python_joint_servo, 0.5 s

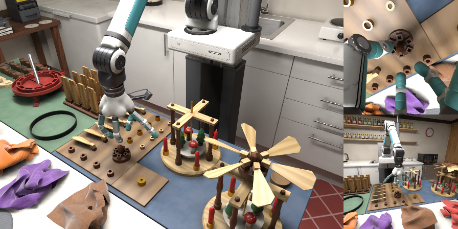R joints -6 42 90 0 48 6, 670 64 953, -1 0 -100, 100 0 -1, 45, tips 0 -30 147, 112 -36 129, 18 25 147, -18 25 147, -112 -36 129. Torso joints 753. Base. Camera 1142 616 1509, -66 -49 -57, -58 81 -2
arm.servo_j([-0.106, 0.733, 1.567, 0.001, 0.831, 0.105])
arm.gripper.move(0.045)
arm.move_thumb(0.000, -0.030, 0.147)
arm.move_index(0.112, -0.036, 0.129)
arm.move_middle(0.018, 0.025, 0.147)
arm.move_ring(-0.018, 0.025, 0.147)
arm.move_little(-0.112, -0.036, 0.129)
torso.move(0.753)
base.move(0.000, 0.000, 0.000)

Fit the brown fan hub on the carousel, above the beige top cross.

arm.servo_j([-0.092, 0.793, 1.535, -0.002, 0.797, 0.093])
arm.move_index(0.112, -0.036, 0.130)
arm.move_middle(0.017, 0.025, 0.147)
arm.move_ring(-0.017, 0.025, 0.147)
arm.move_little(-0.111, -0.036, 0.130)
